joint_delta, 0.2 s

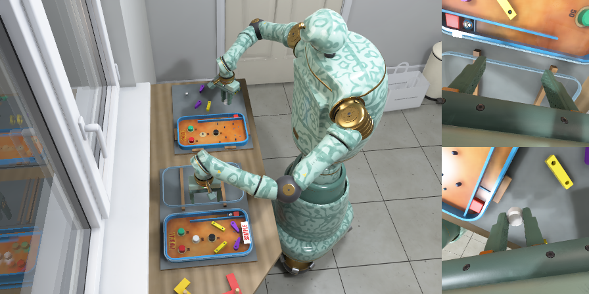R joints 42 65 -48 125 103 -112 51, 372 -304 73, 0 1 -100, 61 -79 -1, 23. L joints 65 25 -49 73 99 -129 -19, 579 217 90, -1 0 -100, 99 -14 -1, 84. Torso joints 301. Base. Camera 735 1130 1425, -15 -65 -75, -97 23 0

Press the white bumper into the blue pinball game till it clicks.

R574394459426518429550477 B500500500
